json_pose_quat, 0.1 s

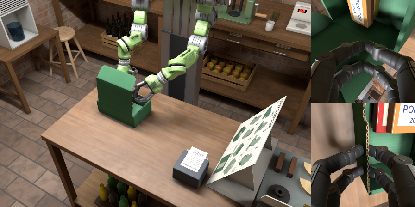R 449 -71 64, 30 8 -95, 95 -2 30, 0, tips 19 -5 145, 18 7 146, -18 7 146, -18 -5 145. L 541 86 151, 51 -60 -62, 15 77 -62, 0, tips 19 8 146, 18 -5 146, -18 -5 145, -18 7 146. Base. Camera 1394 730 1071, -63 -39 -67, -52 85 -1
{"right": {"position": [0.449, -0.071, 0.064], "rotation": [0.078, 0.701, 0.696, 0.136], "gripper": 0.000, "thumb": [0.019, -0.005, 0.145], "index": [0.018, 0.007, 0.146], "middle": [-0.018, 0.007, 0.146], "ring": [-0.018, -0.005, 0.145]}, "left": {"position": [0.541, 0.086, 0.151], "rotation": [0.274, -0.018, 0.901, -0.336], "gripper": 0.000, "thumb": [0.019, 0.008, 0.146], "index": [0.018, -0.005, 0.146], "middle": [-0.018, -0.005, 0.145], "ring": [-0.018, 0.007, 0.146]}, "base": [0.000, 0.000, 0.000]}

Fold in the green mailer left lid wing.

{"right": {"rotation": [0.080, 0.699, 0.698, 0.137], "gripper": 0.001, "thumb": [0.019, 0.020, 0.129], "index": [0.018, -0.032, 0.115], "middle": [-0.018, -0.031, 0.117], "ring": [-0.018, 0.030, 0.120]}, "left": {"position": [0.559, 0.069, 0.154], "rotation": [0.317, -0.018, 0.899, -0.300], "thumb": [0.019, 0.006, 0.145], "index": [0.018, -0.001, 0.144], "middle": [-0.018, -0.003, 0.144], "ring": [-0.018, 0.003, 0.144]}}
